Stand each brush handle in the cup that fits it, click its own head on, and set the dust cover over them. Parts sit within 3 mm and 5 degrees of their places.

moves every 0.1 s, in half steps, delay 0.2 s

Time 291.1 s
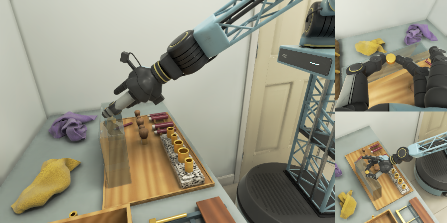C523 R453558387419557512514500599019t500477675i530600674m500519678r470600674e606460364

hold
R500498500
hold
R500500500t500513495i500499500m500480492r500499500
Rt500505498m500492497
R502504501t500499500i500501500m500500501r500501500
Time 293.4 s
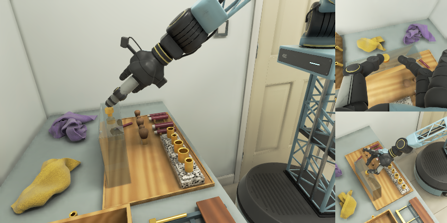C523 R455552393424564506507499600035t500470676i530623658m500528678r470621660e600439378

hold
hold
Rr500503497
Rt500494503m500506502
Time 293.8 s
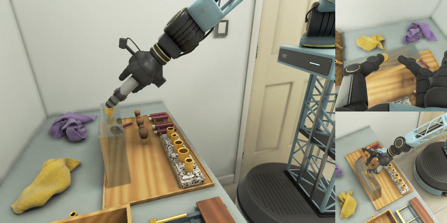C523 R455552393424565505506499600035t500470676i530625657m500528678r470622659e599438379

Rt500475506m500524505
Rt500456505m500543504
Rt500446498m500547499
Rm500540495
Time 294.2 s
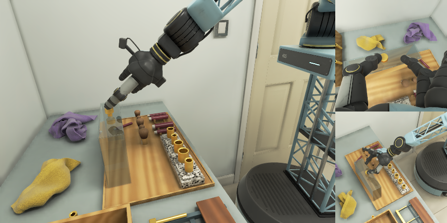C523 R455552393424565505506499600076t500450682i530625657m500550683r470622659e599438379

Rm500524495
Rt500488496
Rt500492498
Rt500497499m500500499r500503498
